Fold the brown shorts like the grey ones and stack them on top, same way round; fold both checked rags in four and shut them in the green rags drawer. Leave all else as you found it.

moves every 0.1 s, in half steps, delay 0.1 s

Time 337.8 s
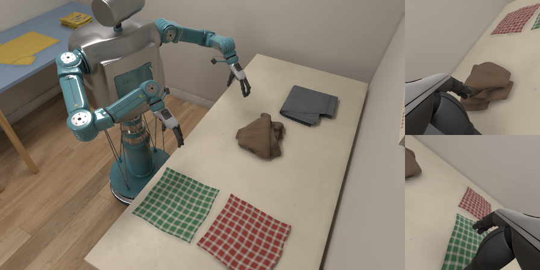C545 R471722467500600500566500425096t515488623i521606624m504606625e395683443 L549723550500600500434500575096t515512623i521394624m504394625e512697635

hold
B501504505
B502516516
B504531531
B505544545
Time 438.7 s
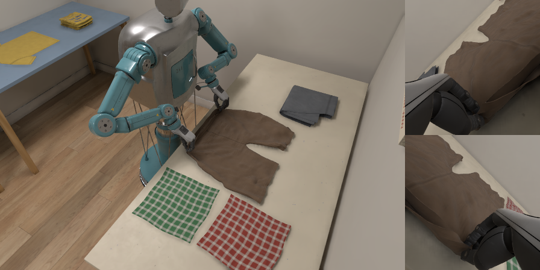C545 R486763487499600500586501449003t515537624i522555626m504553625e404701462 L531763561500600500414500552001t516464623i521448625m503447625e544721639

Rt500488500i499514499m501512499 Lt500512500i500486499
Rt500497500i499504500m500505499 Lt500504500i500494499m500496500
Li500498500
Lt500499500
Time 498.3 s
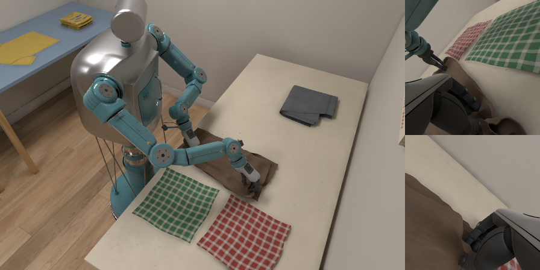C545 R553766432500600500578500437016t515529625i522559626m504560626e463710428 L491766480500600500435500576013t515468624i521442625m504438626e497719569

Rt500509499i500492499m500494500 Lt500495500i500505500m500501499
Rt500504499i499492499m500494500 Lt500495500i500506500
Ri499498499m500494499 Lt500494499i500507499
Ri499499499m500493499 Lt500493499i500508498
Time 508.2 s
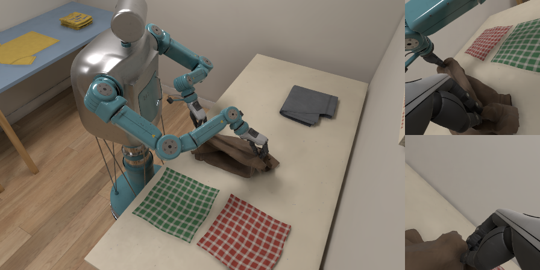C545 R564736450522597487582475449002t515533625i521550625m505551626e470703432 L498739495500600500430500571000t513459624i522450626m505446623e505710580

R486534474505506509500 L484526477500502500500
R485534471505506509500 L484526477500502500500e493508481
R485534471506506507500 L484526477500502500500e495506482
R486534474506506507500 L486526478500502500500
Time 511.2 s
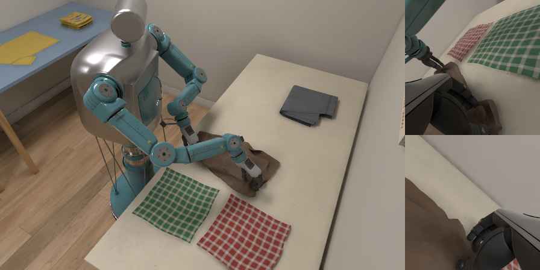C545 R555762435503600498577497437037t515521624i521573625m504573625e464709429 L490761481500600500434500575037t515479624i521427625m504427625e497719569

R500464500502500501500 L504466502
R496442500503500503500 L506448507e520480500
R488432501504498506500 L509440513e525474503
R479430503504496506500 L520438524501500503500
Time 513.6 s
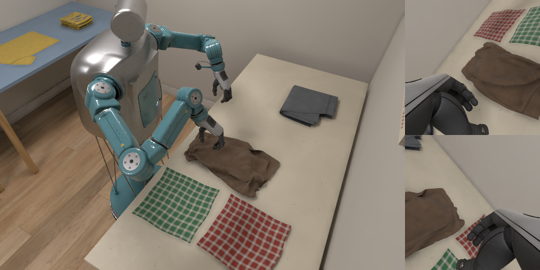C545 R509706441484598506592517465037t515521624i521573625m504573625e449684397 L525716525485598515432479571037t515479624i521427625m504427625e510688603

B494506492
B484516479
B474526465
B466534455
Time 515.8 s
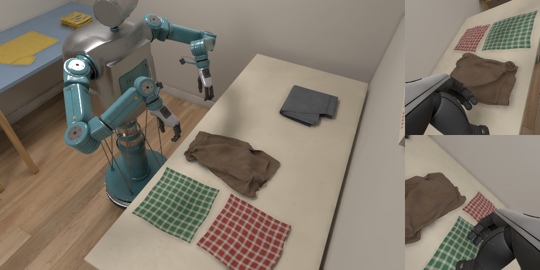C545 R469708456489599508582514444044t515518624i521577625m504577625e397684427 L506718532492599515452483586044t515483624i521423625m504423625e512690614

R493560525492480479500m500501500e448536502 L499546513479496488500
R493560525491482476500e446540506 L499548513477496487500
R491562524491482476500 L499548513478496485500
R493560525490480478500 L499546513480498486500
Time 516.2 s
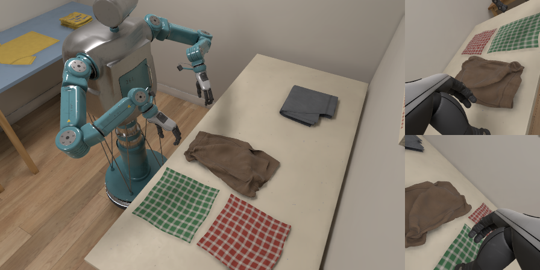C545 R468722461506600501590495457052t515513624i521580625m504581625e384692428 L506728535502600498449503586052t515486624i521420625m504419625e504696629

R493560525492480479500 L499546513479498488500
R494560523492480479500 L499548513477496487500
R492562523490482478500 L499548513477496487500
R492562523491482476500 L497548512480498486500
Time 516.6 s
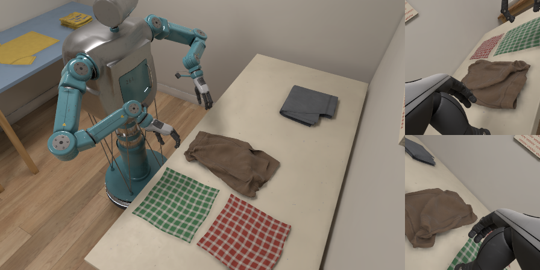C545 R467733466520598498593480470052t515513624i521580625m504581625e376697430 L506737536510598484448519583052t515486624i521420625m504419625e498699637

R492562523493480477500 L499548513480498486500
R492558523492480479500 L499548511479496488500
R493548519493484481500 L500538509483496490500
R496536514495490487500 L498528508488498492500
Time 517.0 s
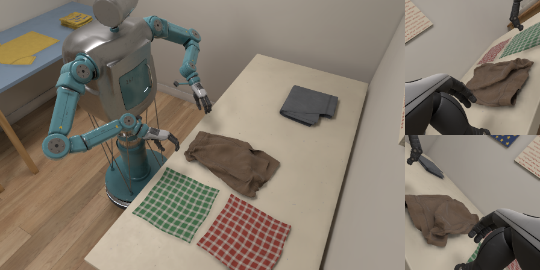C545 R466747471538593496592462486052t515513624i521580625m504581625e365703435 L506748538520593469449537577052t515486624i521420625m504419625e487704646

R499520506496494494500 L498514504494500495500
hold
hold
hold
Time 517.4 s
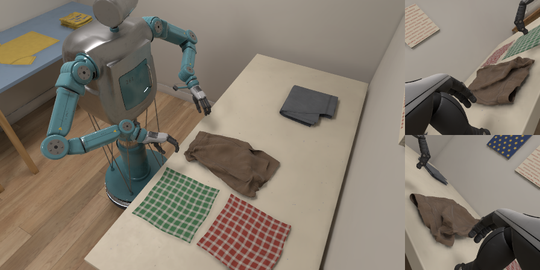C545 R466751472542591495590458491052t515513624i521580625m504581625e364704436 L506750539523591465450542575052t515486624i521420625m504419625e485705647

L500500500
hold
hold
R501498498
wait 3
R506504501500498504500t500505500i500495500m500495500
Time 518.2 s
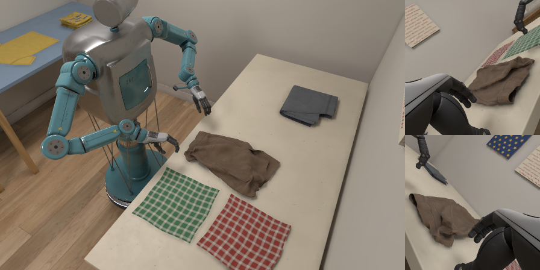C545 R466750472542591495590458490052t515513624i521580625m504581625e364704436 L506751539523591465450542575052t515486624i521420625m504419625e485705647

R515506500500494509500
R528510502500488515500t500505500i500495500m500495500
R534512503499486522500t500504500i500495500m500495500
R539512502500484524500i500498500m500499500
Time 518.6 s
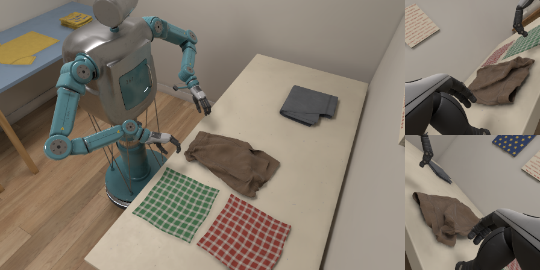C545 R469752472536593497593464495043t515518624i521576625m504576625e369704434 L506750539523591465450542575052t515486624i521420625m504419625e485705647

R537512502500484524500t501511498i500493499m500496499e568480485
R536512503500484524500t500501500i500499500m500499500
R538512504500484524500t500506499i500495499m500496499
R538512504500484524500t499496501i500502501m500500501
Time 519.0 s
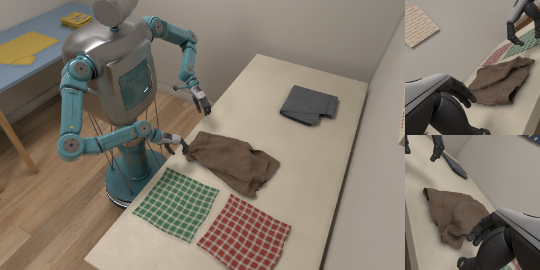C545 R477755473517599499598483507033t516524624i521571625m504572625e386700432 L506751539523591465450542575052t515486624i521420625m504419625e485706647

R536512503499486522500m500501500
R530510503501488518500
R522506501500490513500i500501500m500501500
R511502501
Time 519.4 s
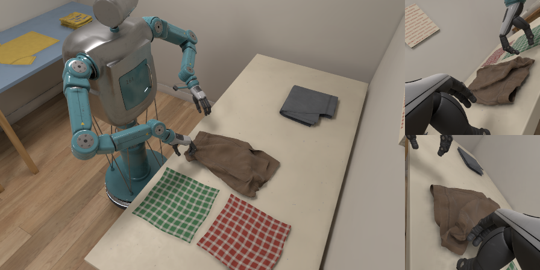C545 R484758474502600500598498518036t515521625i521572626m504573625e398697432 L506751539523591465450542575052t515486624i521420625m504419625e485706647

hold
hold
R496514522500496500500t500504500i500497500m500497500
R491528544499492502500m500499500
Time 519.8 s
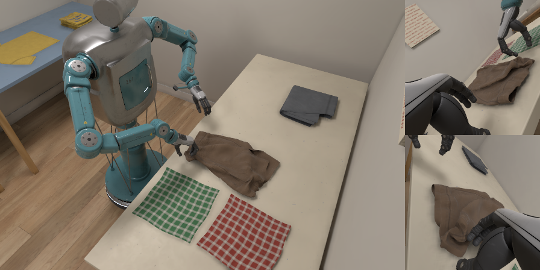C545 R484758474501600500598499519036t515521625i521572626m504573625e399697433 L506750539523591465450542575052t515486624i521420625m504419625e485705647

R491542544499492502500t501510498i500494499m500497499
R493546530t500502500i500499500m500499500
R495532515t500499500m500498500
hold
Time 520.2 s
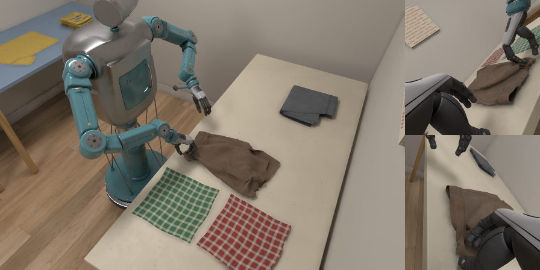C545 R482766482500600500597500523026t516528624i521568625m504569624e400703436 L506750539523591465450542575052t515486624i521420625m504419625e485705647

hold
R500504500500498500500m500500501
hold
Ri501502500
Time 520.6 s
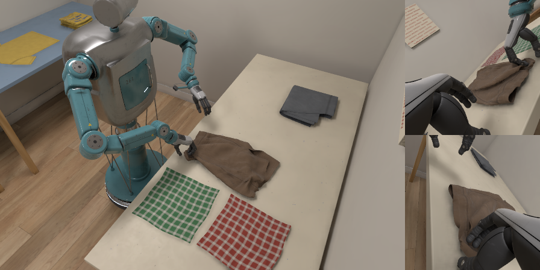C545 R483767482501600500597500524028t515525624i521568625m504568625e400703436 L506750539523591465450542575052t515486624i521420625m504419625e485705647

Rt500503500i500498500m500498500
Rt500505500i500496500m500495500
hold
Rt500505500i500496500m500495500
Rt500504500i500496500m500495500
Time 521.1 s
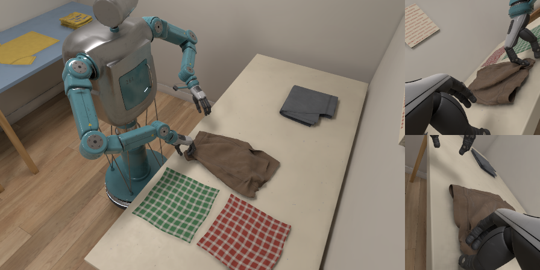C545 R483767483501600500597500524019t515530624i521564625m504563625e400703436 L506751539523591465450542575052t515486624i521420625m504419625e485706647

Rt500504500i500496500m500495500
Rt500504500i500495500m500495500
Rt500504500i500495500m500495500
Rt500504500i500495500m500495500
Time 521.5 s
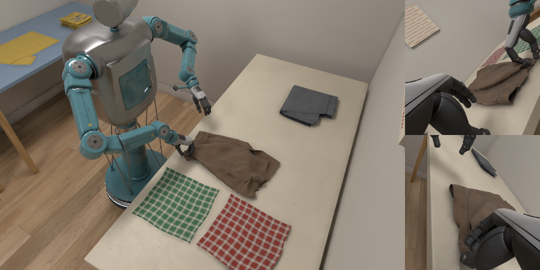C545 R482767483500600500597500524009t515534624i521559626m504558625e400703436 L506751539523591465450542575052t515486624i521420625m504419625e485706647

Rt500504500i500494500m500495500
Rt500504500i500494500m500495500
Rt500505500i500494500m500494500
Rt500505500i500493499m500494500
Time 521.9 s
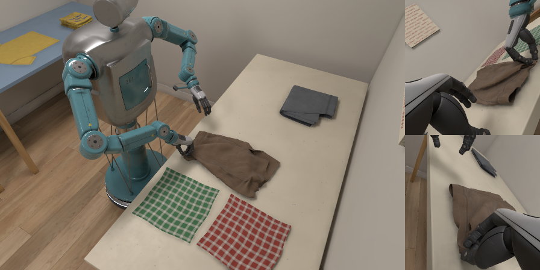C545 R483767482500600500597500524001t515537625i521555627m504552626e400703436 L506750539523591465450542575052t515486624i521420625m504419625e485705647

Rt500507500i500492498m500494499
Rt500508499
Rt500506499i500495499m500498499
Rt502516494i499488495m501494497
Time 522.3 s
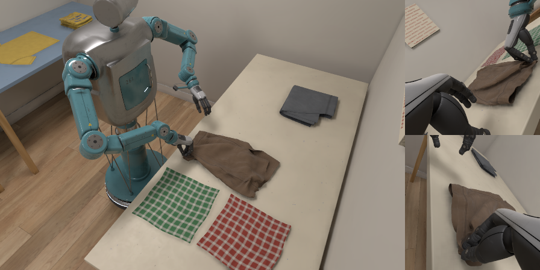C545 R483767482500600500597500524000t515539626i522552626m504548626e400703436 L506751539523591465450542575052t515486624i521420625m504419625e485705647

Rt503527487i497481491m501491495
Rt504535482i496477488m501489493
Rt505530484m501490494
Rt505527486i497483491
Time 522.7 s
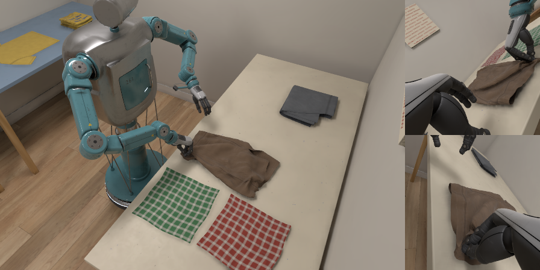C545 R482767482500600500597500524000t514547623i522545624m504546625e400703436 L506751539523591465450542575052t515486624i521420625m504419625e485706647

Ri497483491
hold
hold
R501484503
R503466503
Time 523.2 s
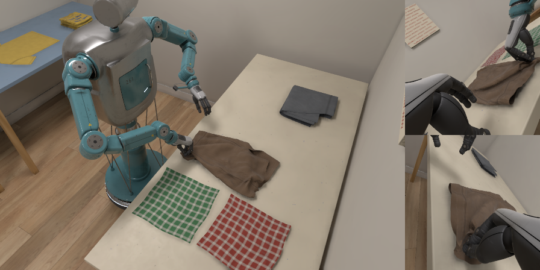C545 R482766483500600500597500524000t513547623i521545624m505547625e400702436 L506751539523591465450542575052t515486624i521420625m504419625e485706647

R506446507e510474489
R507434510e515470487
R507428510e517468488
R507426510
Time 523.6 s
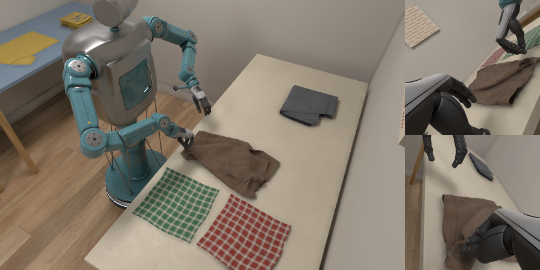C545 R484753484500600499597500524000t513547623i521545624m505547625e403697434 L506751539523591465450542575052t515486624i521420625m504419625e485706647

R508424510t502496501i500505501m499504500
R508428512
R507442510
R504458506t503513494i499490496m500496498
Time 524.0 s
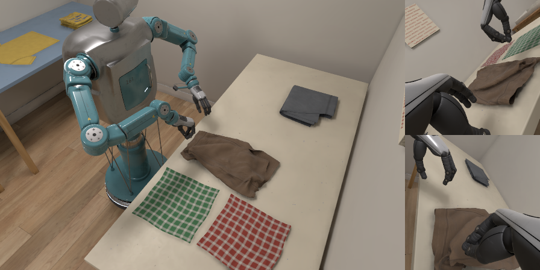C545 R485739486500600499597500524000t513547623i522550625m504550625e405692433 L506750539523591465450542575052t515486624i521420625m504419625e486706647

R501478503t502507496i499493497m500498499
Rt501498500i500499500m499501501
Rt500497500i500502501
Rt500497500
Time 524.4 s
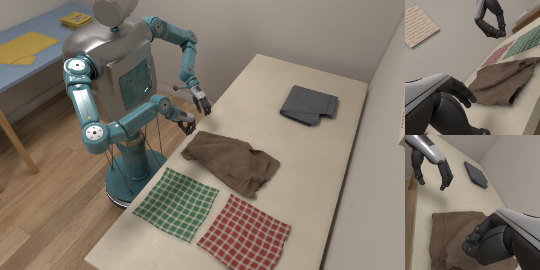C545 R485735487500600499597500524000t513547621i523550625m503550625e407690432 L506751539523591465450542575052t515486624i521420625m504419625e486706647

hold
Rm499502501
R500506500500498500500t500495501i501503501m499504501
R500516500500490500500t499486502i502512503m499512502
R499530502500482500500t500476502i501521502m499517502
R499544502500474500500t500477501i500520501m499520501
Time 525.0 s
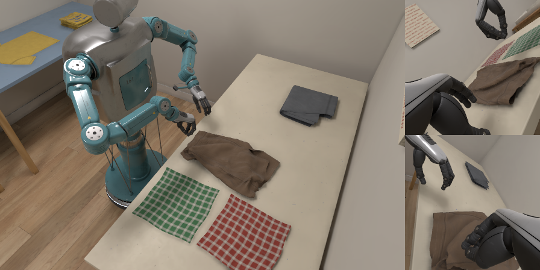C545 R485738487500600499596500529003t512539623i524556627m502557626e406691432 L506750539523591465450542575052t515486624i521420625m504419625e486706647

R501552503500470500500i500516500m501514500
R501554503500468500500t501494500i498507498m502507499
R498556504500466500500
R499556502500466500500i498499499m501500499e508504506
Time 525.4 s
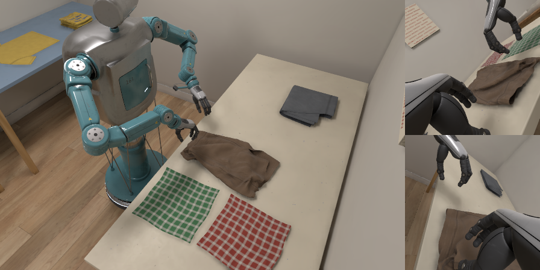C545 R485747487500600499589500546038t513520623i524574627m502573627e406693433 L506751539523591465450542575052t515486624i521420625m504419625e486706647

R499558502500472500500t501500501i499499500
R502562501501480498500t501501501
R499560502500488500500
R498550499t501501500i499499499m501499499
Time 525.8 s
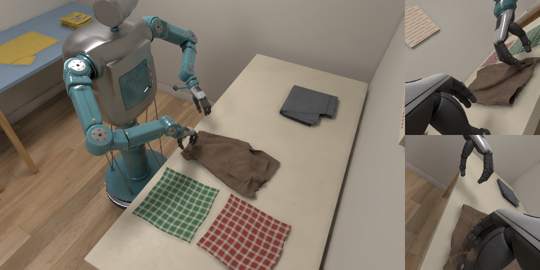C545 R485760488500600500577500564038t514520624i522573626m503573626e408695435 L506751539523591465450542575052t515486624i521420625m504419625e485705647

R500534500
R500516500500500500500
Rm500500501
R498504499m500501501
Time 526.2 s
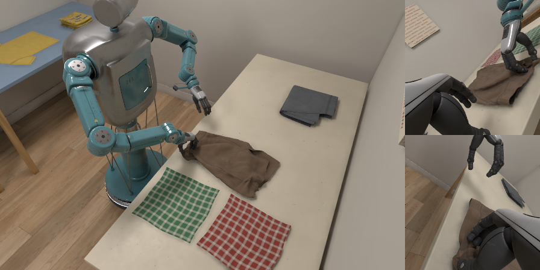C545 R485767488501600500576500565035t515521624i521572625m504571624e408698437 L506750539523591465450542575052t515486624i521420625m504419625e485705647

hold
R496498500500494500500m500502501
R491486505499486502500
R490488508499482502500m500502501
R490506507500482500500
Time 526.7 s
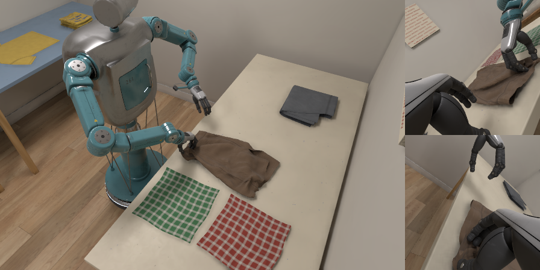C545 R484766488500600500572500569036t515521624i521572625m504572625e408698437 L506751539523591465450542575052t515486624i521420625m504419625e485706647

R494518504502488501500m500499500
R497512503m500499500
hold
hold
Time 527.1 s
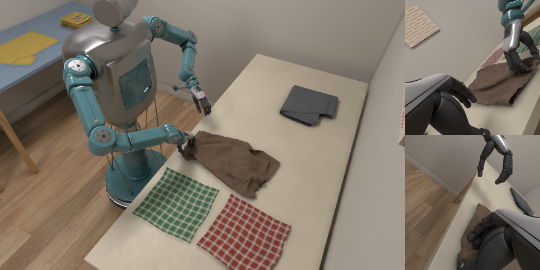C545 R483767489500600500566500575036t515521624i521572625m504572625e409698437 L506750539523591465450542575052t515486624i521420625m504419625e485705647

Rt501500501
Rt501504500i500496500m500495500
hold
Rt500505500i500496500m500495500
Rt500504500i500496500m500495500
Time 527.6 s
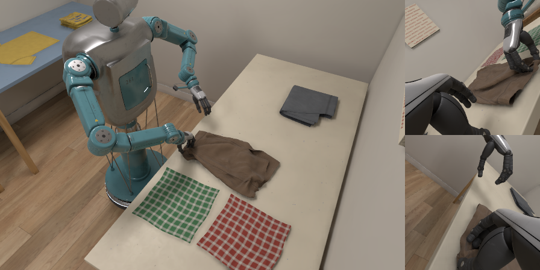C545 R483767489500600500566500575029t515524624i521568625m504568625e409698437 L506751539523591465450542575052t515486624i521420625m504419625e485705647

Rt500504500i500496500m500495500
Rt500504500i500495500m500495500
Rt500504500i500495500m500495500
Rt500504500i500495500m500495500
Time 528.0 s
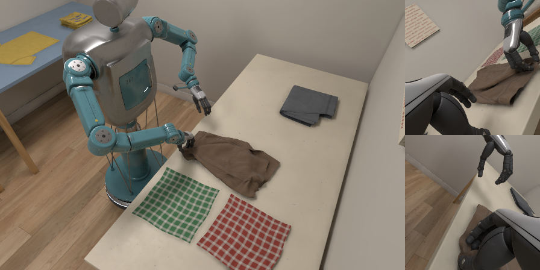C545 R483767489500600500566500575021t515528624i521564625m504563625e409698437 L506751539523591465450542575052t515486624i521420625m504419625e485705647

Rt500505500i500495500m500495500
Rt500505500i500495500m500495500
Rt500505500i500494500m500494500
Rt500505500i500494500m500494500
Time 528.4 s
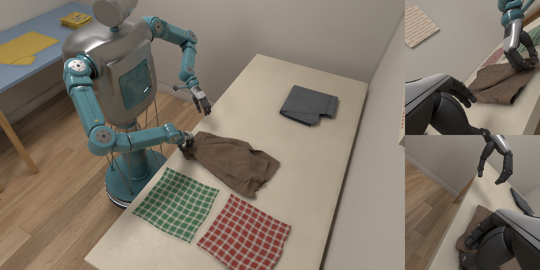C545 R483767490500600500566500575010t515532625i521558626m504557626e409698437 L506750539523591465450542575052t515486624i521420625m504419625e485705647

Rt500506500i500493500m500494500
Rt500507499i500492499m500494499
Rt500508499i500491498m500494499
Rt501507499i500492497m500495499
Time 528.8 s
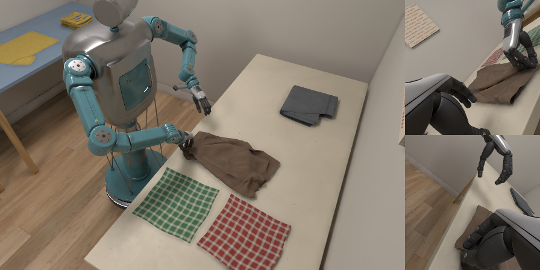C545 R483767490500600500566500575002t514536625i521554627m504551626e409698437 L506751539523591465450542575052t515486624i521420625m504419625e485705647

Rt501509497i500492497m500497498
Rt503521492i498484494m501493496
Rt504532486i497478490m501489494
Rt505533484i497476488
